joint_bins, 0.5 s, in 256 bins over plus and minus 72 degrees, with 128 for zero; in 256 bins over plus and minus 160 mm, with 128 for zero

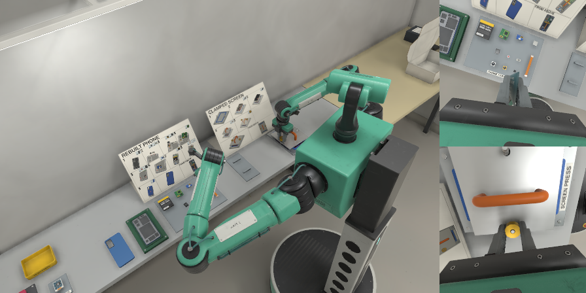R joints 76 53 -98 116 -106 77 159, 487 -239 44, 0 0 -100, -100 7 0, 25. L joints 66 74 -60 134 -110 87 -123, 485 331 235, 41 0 -91, -1 -100 0, 11. Torso joints 645. Base. Camera -288 865 1357, 54 -45 -71, -71 -70 -9

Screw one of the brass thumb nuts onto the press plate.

131 128 124 128 129 126 89 86 128 128 128 128 128 128 128 23 128 128 128 128
